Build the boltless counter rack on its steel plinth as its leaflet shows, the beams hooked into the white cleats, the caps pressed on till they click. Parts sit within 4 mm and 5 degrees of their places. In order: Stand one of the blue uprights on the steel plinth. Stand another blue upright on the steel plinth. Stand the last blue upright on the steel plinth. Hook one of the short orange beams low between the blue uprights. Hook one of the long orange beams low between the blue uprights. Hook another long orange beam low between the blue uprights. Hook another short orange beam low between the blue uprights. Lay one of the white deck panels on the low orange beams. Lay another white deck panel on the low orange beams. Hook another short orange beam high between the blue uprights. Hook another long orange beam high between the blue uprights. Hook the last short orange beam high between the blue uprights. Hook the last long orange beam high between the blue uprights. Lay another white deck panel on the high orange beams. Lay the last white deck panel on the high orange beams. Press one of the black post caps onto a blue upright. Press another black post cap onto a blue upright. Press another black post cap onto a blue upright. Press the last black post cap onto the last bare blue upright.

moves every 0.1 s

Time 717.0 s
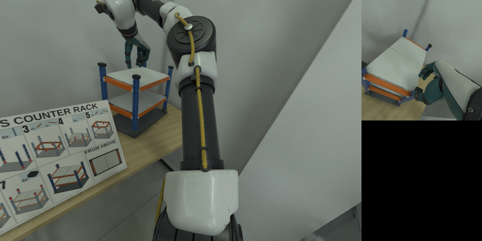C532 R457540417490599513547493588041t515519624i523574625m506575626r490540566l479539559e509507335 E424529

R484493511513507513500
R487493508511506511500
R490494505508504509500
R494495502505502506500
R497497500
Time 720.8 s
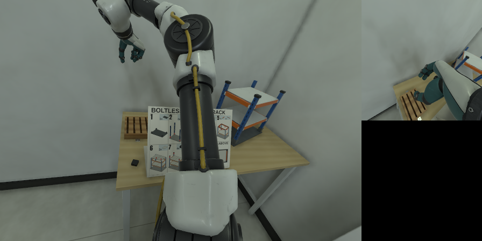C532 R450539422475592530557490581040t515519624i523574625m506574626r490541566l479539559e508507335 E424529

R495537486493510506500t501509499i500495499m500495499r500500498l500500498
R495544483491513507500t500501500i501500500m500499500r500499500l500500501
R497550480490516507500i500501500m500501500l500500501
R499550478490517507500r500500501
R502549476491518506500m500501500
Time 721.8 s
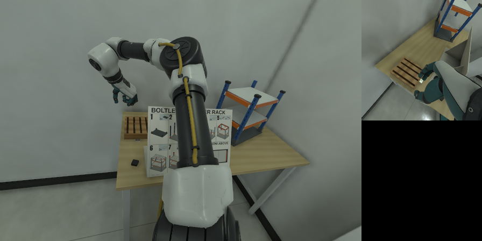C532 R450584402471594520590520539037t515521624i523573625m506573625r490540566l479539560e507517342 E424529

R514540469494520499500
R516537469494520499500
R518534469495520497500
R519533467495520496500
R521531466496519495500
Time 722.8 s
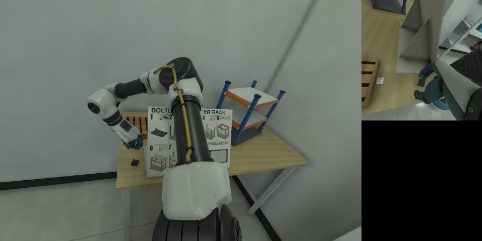C532 R469616372498598520596507474037t515521624i523573625m506573625r490540566l479539560e508528347 E424529

R518511476500512493500
R513507482500509495500
R507502490
R504500495500502499500
hold
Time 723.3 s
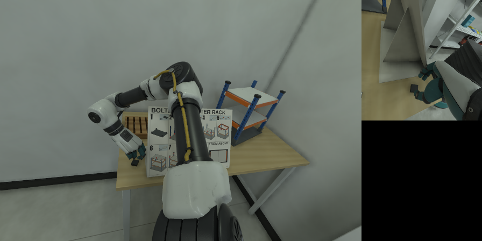C532 R475620365508598520592500462037t515521624i523573625m506573625r490540566l479539560e508531348 E424529

hold
hold
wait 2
R501507499
R501516499
R501521499499501500500
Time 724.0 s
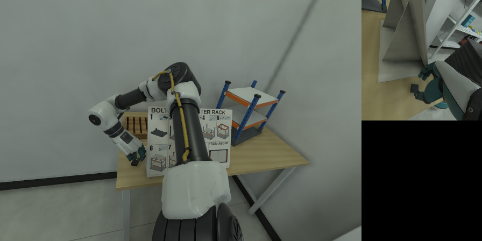C532 R475623365508598520592500462037t515521624i523573625m506573625r490540566l479539560e506532348 E424529

R501519499
R501516499
R501513499
R501510499
R501508499
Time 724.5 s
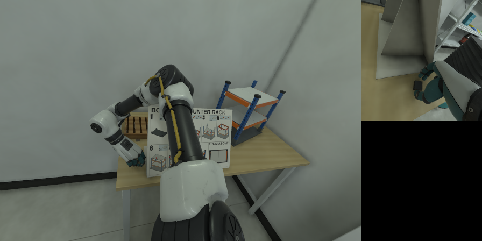C532 R475632365508598519592500461037t515521624i523573625m506573625r490540566l479539560e502534348 E424529

R500505499
R500502499
hold
R501499498
hold
hold
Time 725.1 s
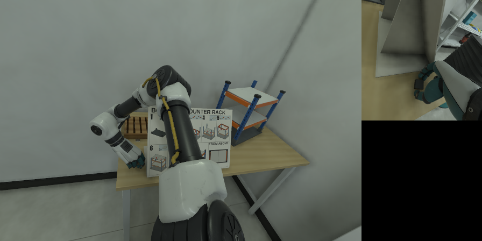C532 R475634365508598519592500461037t515521624i523573625m506572625r490540566l479539560e500534347 E424529

hold
Rt500505500i500495500m500496500
hold
Rt500505500i500495500m500496500
Rt500504500i500495500m500496500
Rt500504500i500495500m500496500
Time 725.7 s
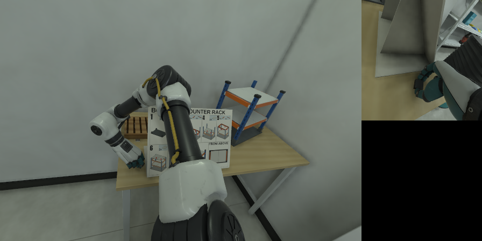C532 R475634365508598519592500461026t515526625i523566625m506569625r490540566l479539560e500535347 E424529

Rt500499500i500495500m500501500
Ri500497500
Rt500509498i500497499m500497499r500500499l500500499
Rt501518495i499495498m500493498r500500497l501500497
Rt502523493i499492497m500490497
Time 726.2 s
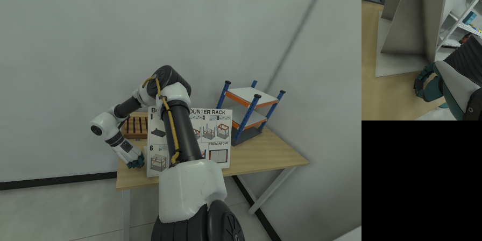C532 R475634365508598519592500461023t515528624i524564625m506568625r490540564l479539558e500535347 E424529

Rt502520494i499491497r500500497l501501497
Ri499490497r500500497l501500497
hold
Rr500500497l500500498
hold
Rr500500498l501499500
hold
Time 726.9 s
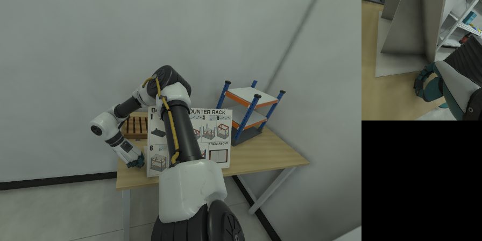C532 R475634365508598519592500461022t515528624i524564625m507568625r491540559l480538554e500535347 E424529

hold
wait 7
R501491499
R501483499
R501474499
R501470499
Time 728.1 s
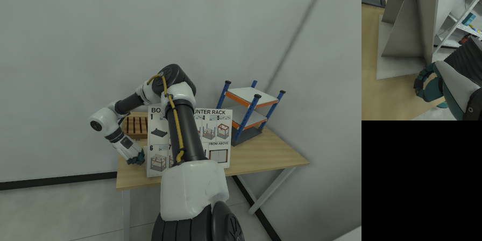C532 R475627365508598519592500461022t515528624i524564625m507567625r491540559l480538554e504533348 E424529

R501472499
R501478499
R501486499
R501492499
hold
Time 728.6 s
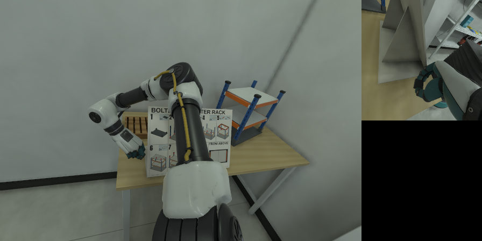C532 R475620365508598519592500461022t515528624i524564625m507567625r491540559l480538554e508531348 E424529

hold
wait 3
R495492506502496502500
R489486514503492504500
R482478523505488506500
R479473528506486507500
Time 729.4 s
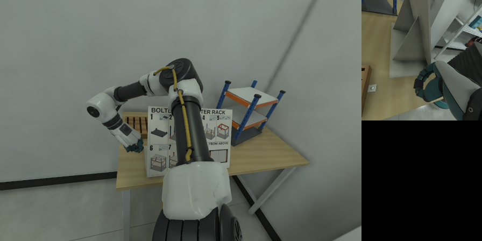C532 R470615371501597523596506472022t515528624i524564625m507567625r491540559l480538554e508528347 E424529

R477467532507484508500
R477463533508483507500
R478459533509483506500
R479457531509483505500
R481455529509483504500
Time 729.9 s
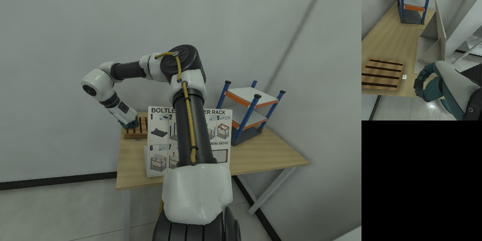C532 R458597388483593533598518501022t515528624i524564625m507567625r491540559l480538554e508520343 E424529

R483453528510484503500
R485451527510484502500
R487449526510485502500
R489448524511486501500
R491447522511487500500
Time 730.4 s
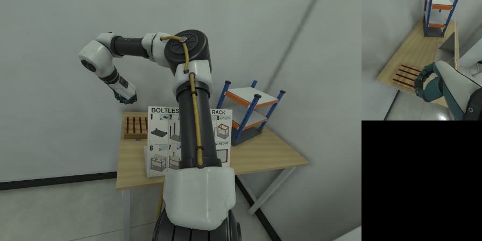C532 R451573401471586542594518528022t515528624i524564625m507567625r491540559l480538554e509513339 E424529

R493445520512487498500
R495444518511487498500
R498444517512488497500
R501443516511489497500
R503447513511491497500
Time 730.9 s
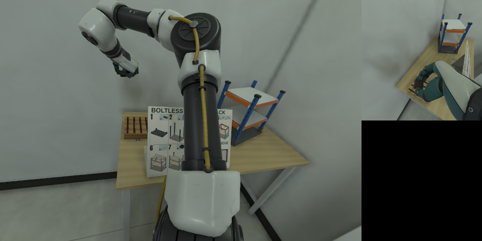C532 R449547411465579550587507549022t515528624i524564625m507567625r491540559l480538554e511505334 E424529

R503451510510492497500
R503461507508494497500
R503472504506496498500
R503484502
R502492500
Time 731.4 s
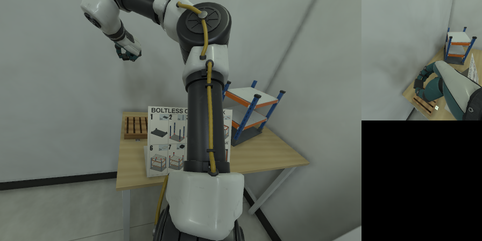C532 R450533414464575555583499556022t515528624i524564625m507567625r491540559l480538554e513501331 E424529

R501496499501500500500
hold
hold
hold
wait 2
B499496498
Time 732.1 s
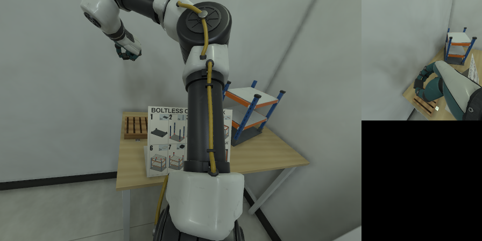C532 R450533414464575555583499556022t515528624i524564625m507567625r491540559l480538554e513501331 E424529

B498492495
B496487492
B495484490
B493479487
B492475485
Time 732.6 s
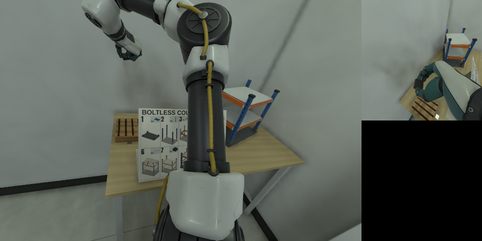C532 R450533415464575555583499556022t515528624i524564625m507567625r491540559l480538554e512501331 E424529

B491472482
B490468480
B489465478
B488462477
B486459474
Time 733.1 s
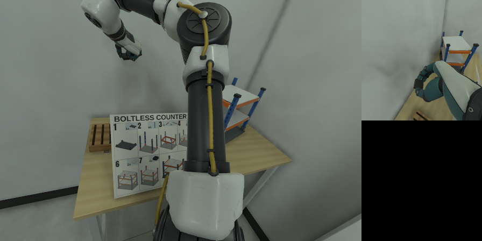C532 R450533415464575555583499556022t515528624i524564625m507567625r491540559l480538554e514501332 E424529

B485457473
B485455472
B485453471
B484451469
B483450468
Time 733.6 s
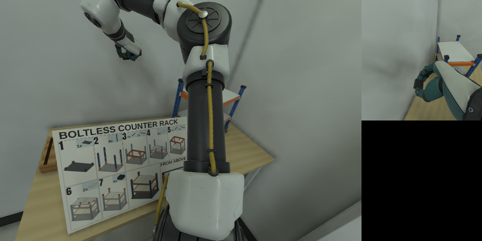C532 R450533415464575555583498556022t515528624i524564625m507567625r491540559l480538554e511501329 E424529

B483449468
R502498498500500500500 B483449469
B483450469
B484450469
B484451469
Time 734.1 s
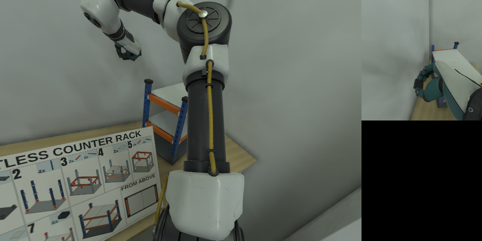C532 R450533414464575555583498556022t515528624i524564625m507567625r491540559l480538554e511501329 E424529

B484451469
B484453470
B485454471
B486457473
B487460475
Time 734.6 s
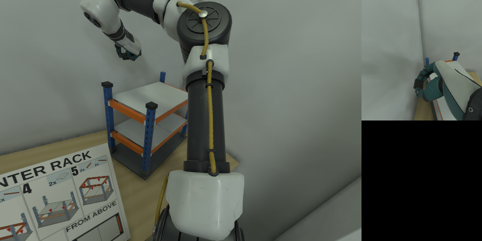C532 R450533414464575555583499556022t515528624i524564625m507567625r491540559l480538554e511501329 E424529

R500497497 B488463477
B489465478
B490469480
B491472483
B492476485
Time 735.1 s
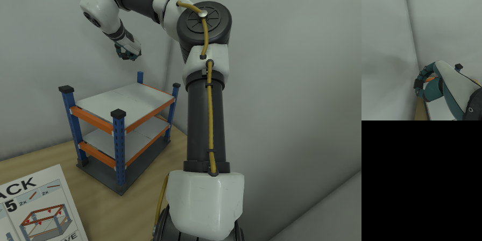C532 R450533414464575555583499556022t515528624i524564625m507567625r491540559l480538554e512501329 E424529

B494479487
B495483490
B496488493
B497493495
hold
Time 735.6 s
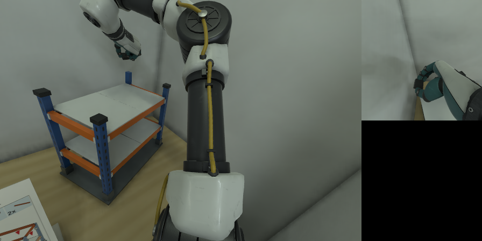C532 R449533414464575555583499556022t515528624i524564625m507567625r491540559l480538554e513501330 E424529

hold
hold
hold
hold
hold
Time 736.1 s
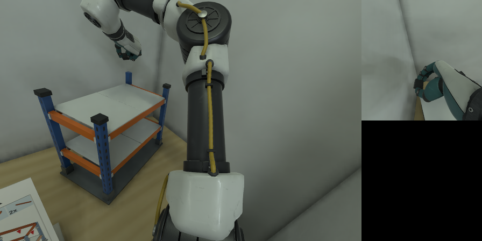C532 R450533414464575555583498556022t515528624i524564625m507567625r491540559l480538554e513501331 E424529

hold
hold
R502500500500496497500
R503502503499492495500
R505505506498488492500
R506505507498485490500
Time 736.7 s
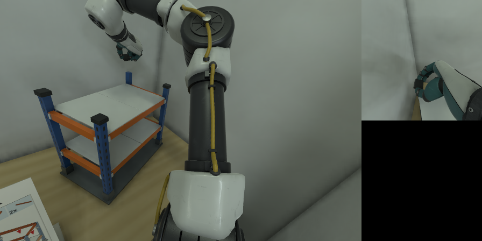C532 R450534416464578551578495563022t515528624i524564625m507567625r491540559l480538554e516503333 E424529

R505507507499483488500
R505507507500483488500
R504509505500485489500
R503511503500487491500
R502514501500491494500
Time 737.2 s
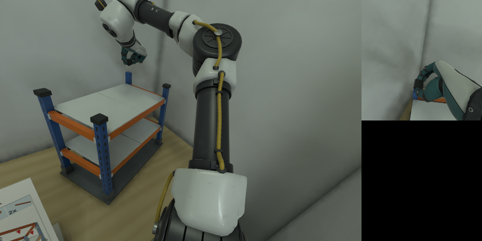C532 R452539419467585541556483581022t515528624i524564625m507567625r491540559l480538554e522508337 E424529

R501516499500494498500
R501511498
R501505498
R501500498
hold
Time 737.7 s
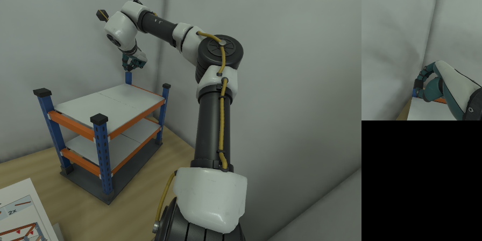C532 R452545419467586539552482584022t515528624i524564625m507567625r491540559l480538554e525512339 E424529

hold
hold
hold
R501501499501501499500
R501505499501503499500
R501507499
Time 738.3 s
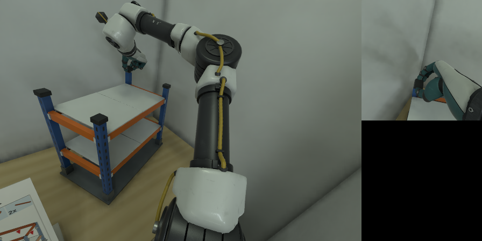C532 R452546419468586540553481582022t515528624i524564625m507567625r491540559l480538554e524511339 E424529

R501506499
R501503498
R501501498
R500499500
R499498502
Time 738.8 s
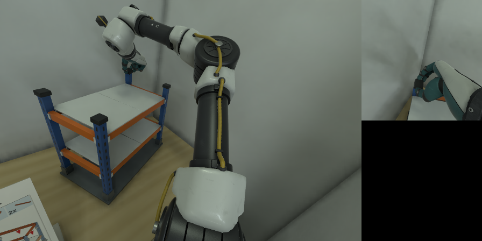C532 R452548420468586541554481582022t515528624i524564625m507567625r491540559l480538554e524512339 E424529

R499498503
R499498503499500499500
R500498502496500498500
R500498501494500497500
R500499501492500497500
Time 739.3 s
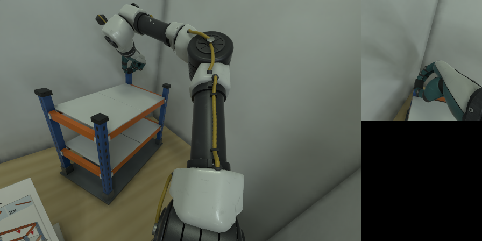C532 R451549421471589536553484583022t515528624i524564625m507567625r491540559l480538554e520511339 E424529

R500499501491500497500
R500499501491500496500
R500499501491500496500
R500499501490500496500
R500498501490500496500
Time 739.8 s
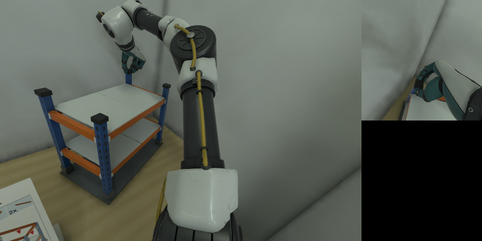C532 R451549422477595521553495585022t515528624i524564625m507567625r491540559l480538554e512510338 E424529

R500498500492500497500
R500498499494499497500
R501499499
R501498499498500499500
hold
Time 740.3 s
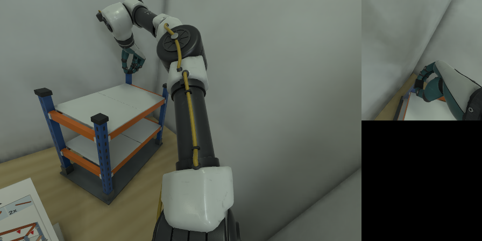C532 R451549422481597513553499585022t515528624i524564625m507567625r491540559l480538554e505511338 E424529

hold
hold
hold
hold
R501501498
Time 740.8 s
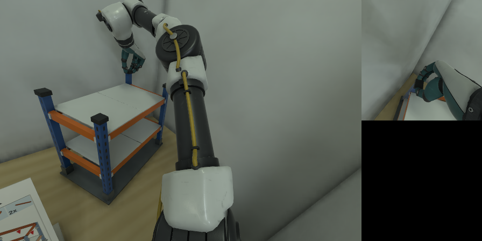C532 R451549422481597513553499585022t515528624i524564625m507567625r491540559l480538554e505511338 E424529

R501503498
R501504498500499501500
R501504499
hold
R501503499
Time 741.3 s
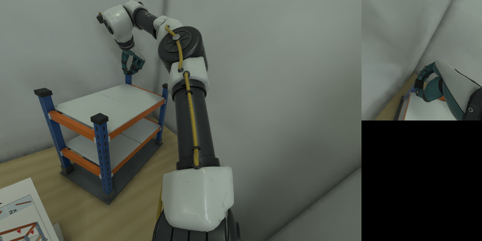C532 R451551422480597513552499586022t515528624i524564625m507567624r491540559l480538554e506512339 E424529

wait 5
R501501499
R501499499
R501497498
R501496498
R501496498
hold
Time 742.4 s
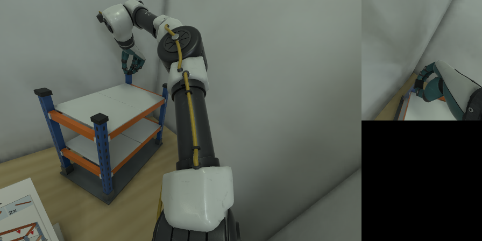C532 R451550422480597512552500585022t515528624i524564625m507567624r491540559l480538554e506512338 E424529

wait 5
Rt501510498i499495499m500496499l500499500
Rt501500500i500499500m500499500l500500501
Rt500498500i500502500m500502500l500501500
Rt500496500i500504500m500504500l500501500
R501497498t500493500i500510500m500509500r500500502l500500501
Rm500506500
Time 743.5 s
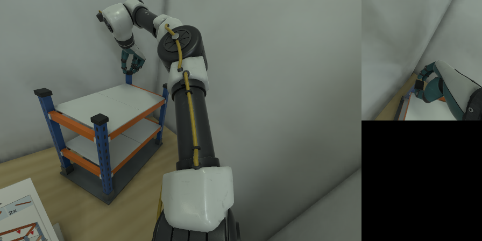C532 R451550422480597513552500586032t515523624i524569625m507572625r491540559l479539555e506511338 E424529

Rt500496500m500503500r499501504l500500502
Rr499501504l500500502
R502492498
R502481498r500500502l500500502
R501469498r500500502
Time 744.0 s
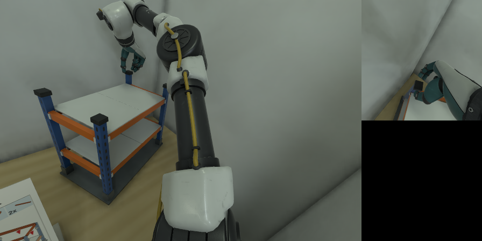C532 R451548422480597512552500586040t515519624i524575625m507575625r490541564l479538557e505511337 E424529

R501461498
R501459496l500501501
R502458495
R505464487
R509474476
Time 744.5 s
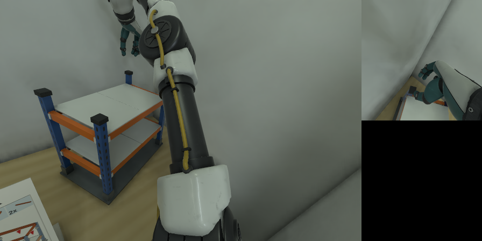C532 R452529421480597512552500585040t515519624i524575625m507575625r490541566l478539559e497509334 E424529

R513481466
R516485461
R515486461
R514487462
R511488467
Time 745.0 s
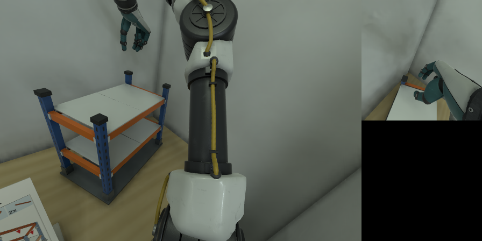C532 R457523406479597513552499586040t515519624i524575625m507575625r490541566l478539559e515498329 E424529

R510490473
R507493481
R504496489
R502498495
R501498498
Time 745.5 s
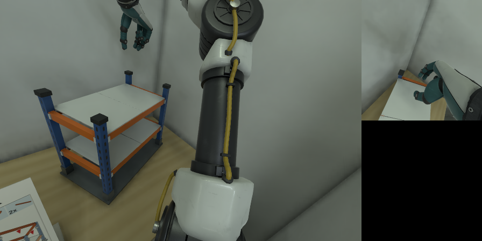C532 R460520396480597513552500585040t515519624i524575625m507575625r490541566l478539559e522496327 E424529

hold
hold
hold
hold
R501498498
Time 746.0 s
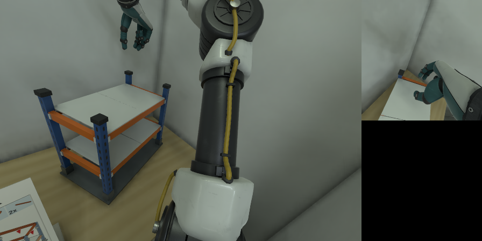C532 R460520396480597512552500586040t515519624i524575625m507575625r490541566l478539559e522496327 E424529

hold
hold
hold
hold
hold
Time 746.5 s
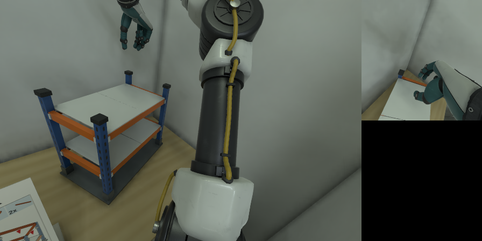C532 R460520396480597512552500586040t515519624i524575625m507575625r490541566l478539559e522496327 E424529

done
